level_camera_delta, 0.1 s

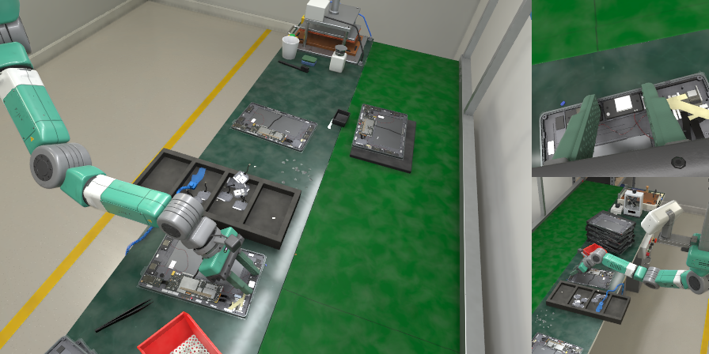R 27 785 446, 68 70 -22, -31 0 -95, 41. Base. Camera 807, 6 71 70, 100 -8 0

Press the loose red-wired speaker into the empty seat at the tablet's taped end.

R501497500500500500500 B500500500
